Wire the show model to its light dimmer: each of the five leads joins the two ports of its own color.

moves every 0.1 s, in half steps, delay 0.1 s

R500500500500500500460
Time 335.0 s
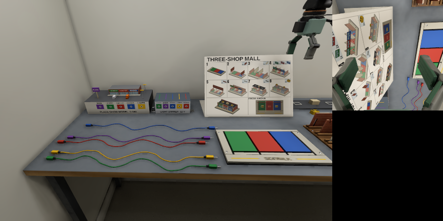C530 R638535418500600500495500400096e640483393

R488506496500504500460
R470516492500510500460
R456524488500522500460
R450528486500534500461
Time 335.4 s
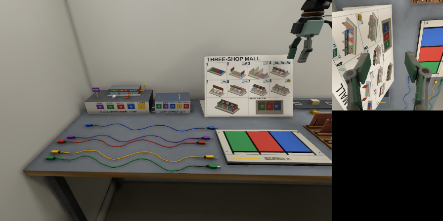C530 R635536417500600500492500400046e639483393

R452528486500544502500
R454526486500548502500
R454526486500548502500
R456524486500548502500
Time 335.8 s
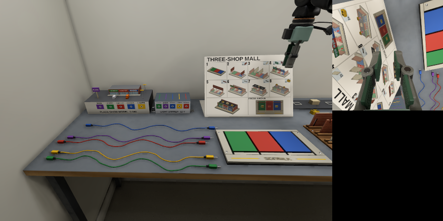C530 R627541415499600500468500405021e632488391

R458524488502548502500
R456524488502548502500
R456526486500550500500
R456526486500550500500
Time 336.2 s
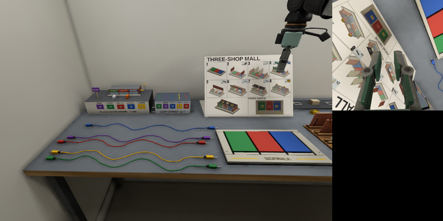C530 R620545413499600501443500418021e626491388

R456524488500550500500
R456524488502548502500
R458524488502548502500
R456526486502548502500
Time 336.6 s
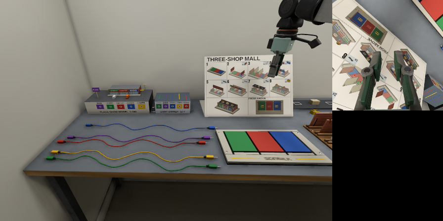C530 R613549411499600502422500437021e620495386

R456524486500548502500
R456524488500550500500
R456524488500550500500
R456524488502550500500
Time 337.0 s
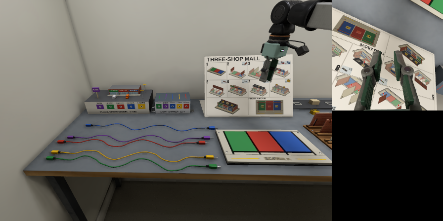C530 R605553409499600502408500461021e614498384

R458524486502548502500
R456524486502548502500
R456526486502548500500
R456526488500548500500
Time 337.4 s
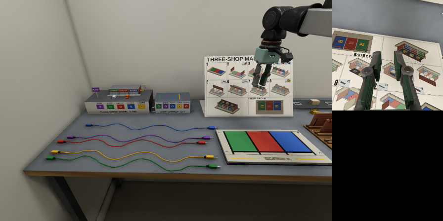C530 R598557407500600504401500489021e607502381

R456524488500548500500
R458524488502550500500
R458524488502550500500
R456526486502550500500
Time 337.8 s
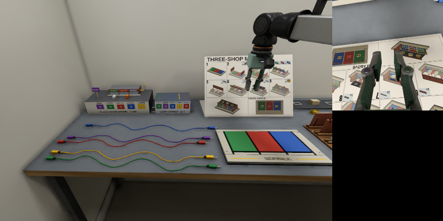C530 R591561405501600504401500517021e600506379

R456524486500548500500
R456524486500548500500
R456524488502548500500
R458524488502548500500
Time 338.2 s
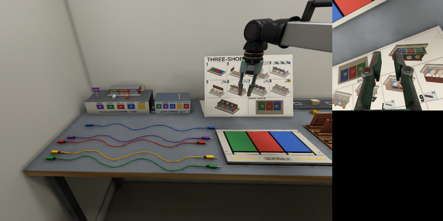C530 R583566402503600504410500544021e593509377

R458526488502548500500
R456524486500550500500
R456524486500550500500
R456524486500550500500
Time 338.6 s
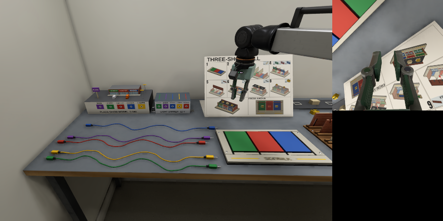C530 R576570400504600504426500567021e586513376

R458524488502548500500
R458526488502548498500
R456526486500548498500
R456526486500550498500
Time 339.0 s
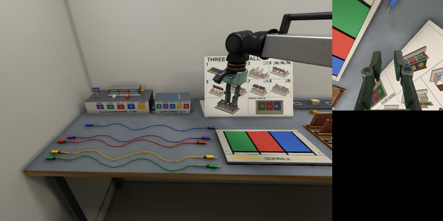C530 R569574398506600504448500585021e579516375

R458526488500550500500
R458528488500548500500
R460530488500548500500
R462532488500548500500
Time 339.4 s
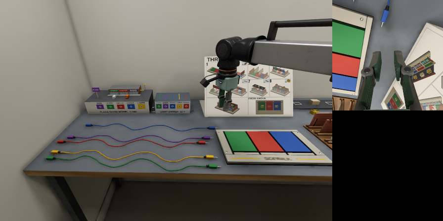C530 R562578396507600502474500597021e571520374

R462536488500548498500
R460540488500544498500
R460544488500534500500
R462544488500522500500
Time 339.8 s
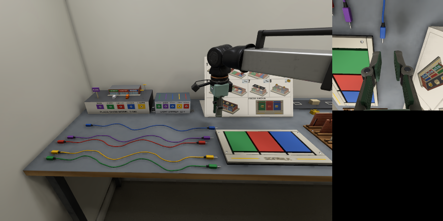C530 R555585394508600500501500600021e565525374

R472536490
hold
hold
hold
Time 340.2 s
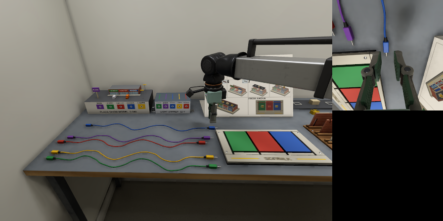C530 R551590393508600499508500600021e560531373

R500504500
R498524498500502500500
R498546494
R498558494
R498556496500502500500
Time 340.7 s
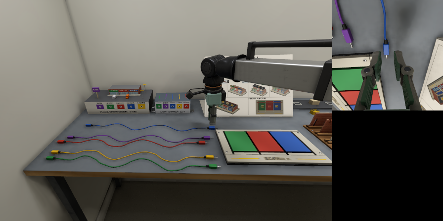C530 R551593393508600499508500600021e560534373

R500538500
R500522500
R500508500
hold
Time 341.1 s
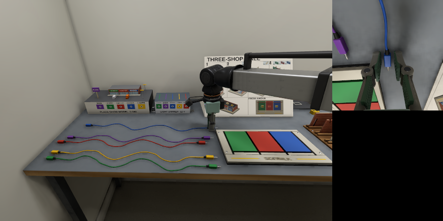C530 R550601392508600499509500600021e560540372

R500502500500500500479
hold
hold
hold
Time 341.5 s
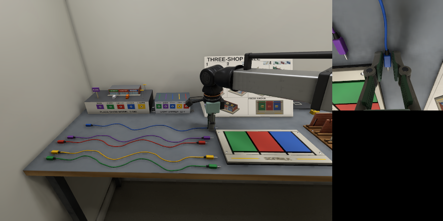C530 R550601392508600499509500600011e560540372

hold
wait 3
R494480502500496500500
R486460506500488500500
R480444510500476500500
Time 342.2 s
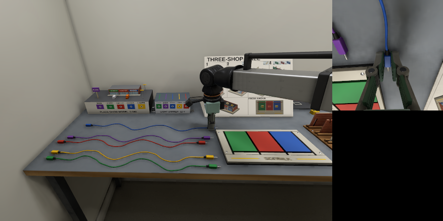C530 R550600392508600499509500600011e560540372

R480444512500464500500
R476448514500456500500
R474452516500452500500
R468460518500450500500
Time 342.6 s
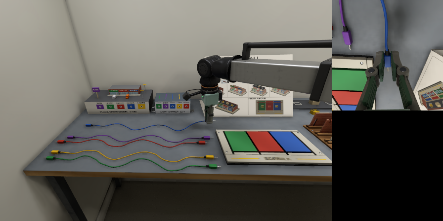C530 R547591394508600501491500600011e557532374

R462466520500450500500
R458474522500450500500
R454480524500450500500
R452490526500450500500
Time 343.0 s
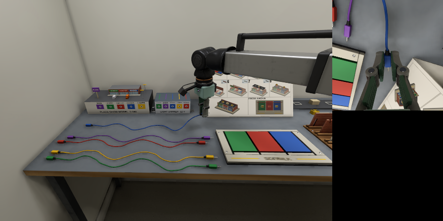C530 R541585397508600503463500593011e551527376

R450494526500452500500
R450498526500452502500
R450498526500452502500
R450500526500450502500
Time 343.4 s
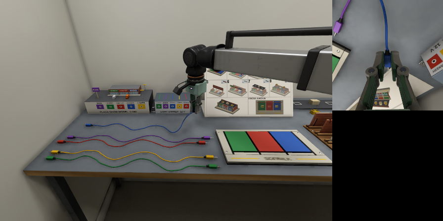C530 R533584402507600505439500579011e544526379

R450500526500450500500
R450500526500450500500
R450500526500450500500
R450500526500450500500
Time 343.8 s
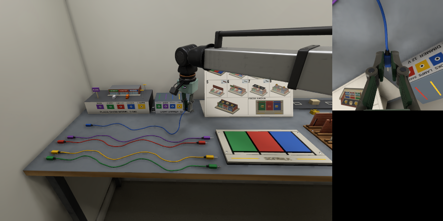C530 R525584406505600506418500558011e538526383

R450502526500450500500
R450504526500452500500
R452508526500452500500
R456514526500454500500
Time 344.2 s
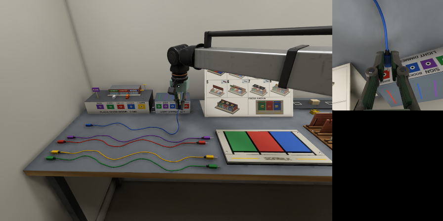C530 R517584411503600507405500532011e531526387

R462522524500458502500
R474534522500470502500
R484540520500482500500
R492532514500492500500
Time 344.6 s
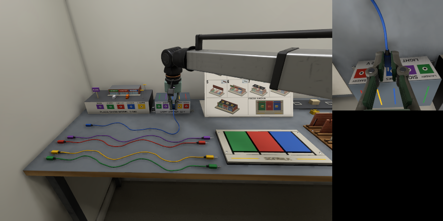C530 R510587415500600507400500508011e525529391

hold
hold
hold
hold
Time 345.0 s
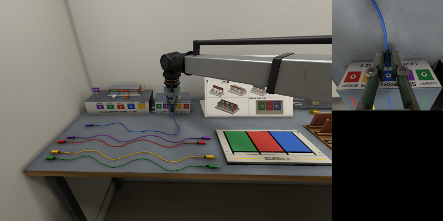C530 R509591417500600507400500505011e524532393

hold
hold
R500500508
R500498516
R502498522
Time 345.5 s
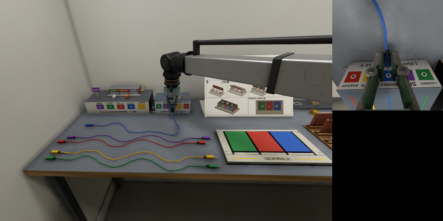C530 R509591417500600507400500505011e524532393

R502500522
R502500526
R500500530
R502500538
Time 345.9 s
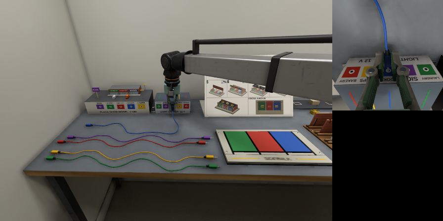C530 R509591420500600507400500505011e524532397

R502500542
R500500538
R500500530
R498500510
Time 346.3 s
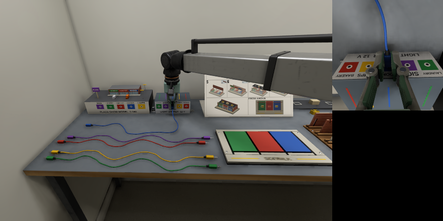C530 R509591423501600505400500504011e524532401

R498500496
R498500494
R500500494504500500500
hold
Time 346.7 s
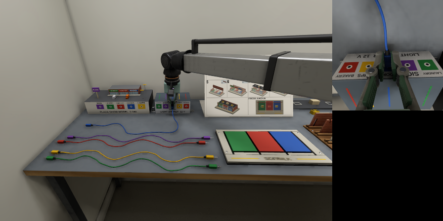C530 R509591423500600507400500505011e525532400

hold
R502500496500500500511
hold
hold
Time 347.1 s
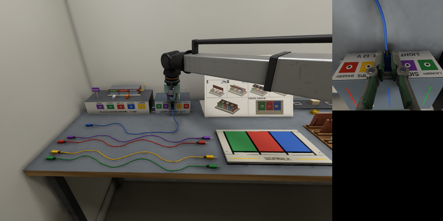C530 R509591423500600508400500504011e524532399

hold
R500496498
R502478490500504500500
R506458480500508500500
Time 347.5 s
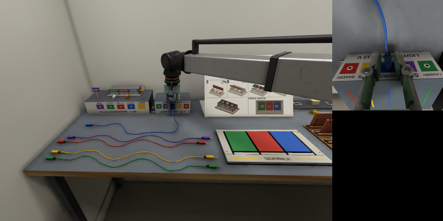C530 R509591423500600508400500504022e525532398

R512452468500520500500
R520458460500532500500
R526470454500542500500
R530480452500548500500
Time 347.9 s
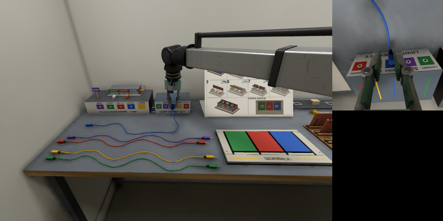C530 R511584418501600508401500514022e526526394

R532488452500548500500
R534494452500548500500
R536498452500548500500
R538500452500548500500
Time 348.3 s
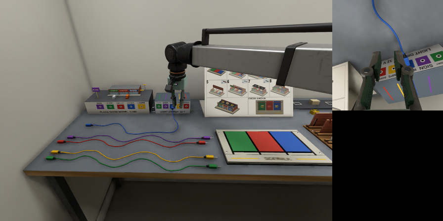C530 R516581410503600508408500540022e530524386

R538500452498548500500
R538500452498548500500
R536500450500548500500
R536500450500548498500
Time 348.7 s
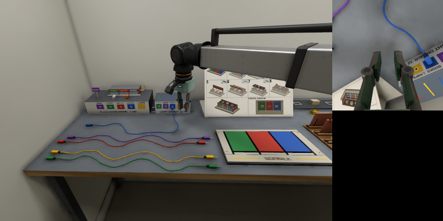C530 R522581402505600506423500564022e535523379

R536500450500548498500
R536500452500548500500
R536500452500548500500
R536502452500548500500
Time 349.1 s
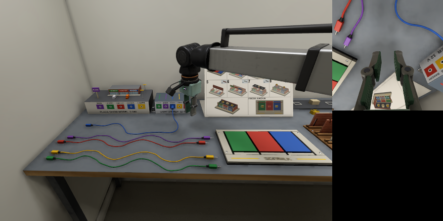C530 R528581394507600505444500583022e540523372

R536504452500548500500
R536508452500548500500
R536514454500548500500
R534520456498546500500
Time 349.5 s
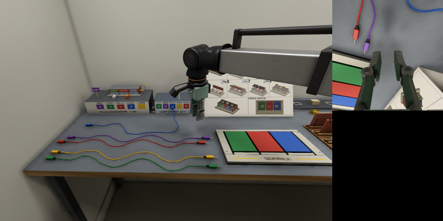C530 R534582385507600503469500595022e546524365

R530526462498544500500
R524530466500540500500
R520536472500532500500
R516536478500522500500
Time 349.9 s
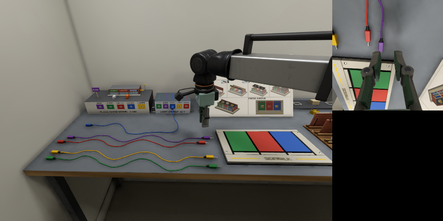C530 R539586379508600500494500600022e551527359

R510526486500512500500
hold
hold
hold
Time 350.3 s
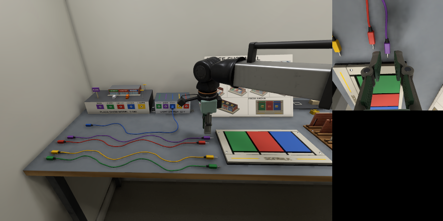C530 R541590376508600500504500600022e552531357

hold
R500522502
R500542502
R500556502
R498552500500502500500
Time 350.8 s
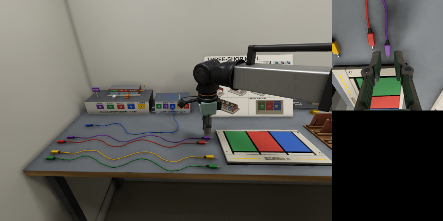C530 R541593376508600500504500600022e552534357

R500536500
R500520500
hold
R500502500
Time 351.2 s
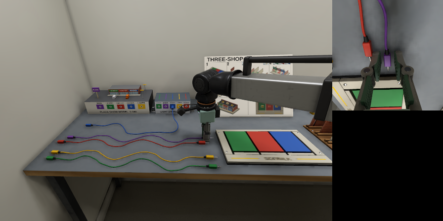C530 R541600376508600500505500600022e552540357

R500500500500500500478
hold
R500500500
hold
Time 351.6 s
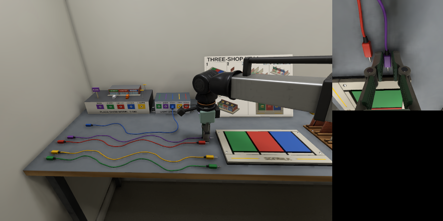C530 R541601376508600500505500600011e552540357

hold
hold
R494478506500496500500
R488454512500490500500
R482438516500478500500
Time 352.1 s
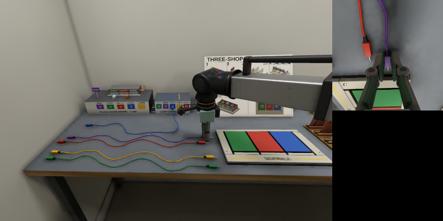C530 R541599376508600500504500600011e552540357

R480436520500464500500
R476444524500456500500
R470450528500452500500
R464460534500452500500
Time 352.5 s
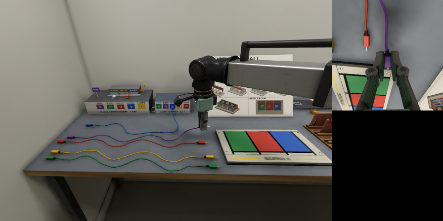C530 R537589380508600501485500599011e549531359

R460468538500452500500
R456478542500452500500
R454488544500452500500
R452494544500452500500
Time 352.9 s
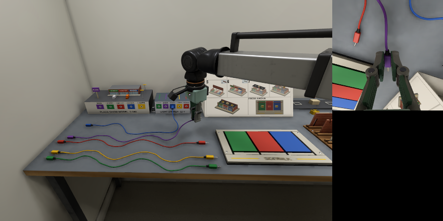C530 R531584386507600503458500591011e543526365

R452498546500450500500
R450500544500450500500
R450500546500452500500
R450500544500452500500
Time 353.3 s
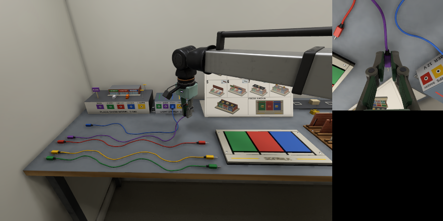C530 R523583394506600505434500575011e536525371

R452500546502452500500
R452500546502452502500
R452500546500452502500
R452500546500452500500
